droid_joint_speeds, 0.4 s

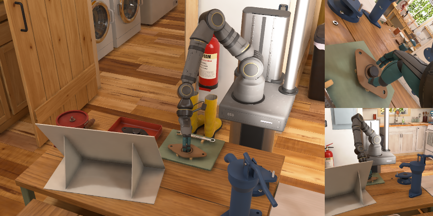R joints 78 37 48 121 23 13 -82, 437 -147 52, 0 0 -100, 95 32 0, 44, tips 12 11 104, 18 68 105, 3 67 105. Torso joints 565. Base. Camera 1646 312 1035, -77 -36 -53, -41 91 -2

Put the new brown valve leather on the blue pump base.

[0.00, 0.02, -0.01, 0.00, -0.01, -0.02, -0.01, 0.46, 0.001, 0.004, 0.000, 0.000, -0.004, 0.000, 0.000, -0.004, 0.000, 0.000, 0.000, 0.000, 0.000]
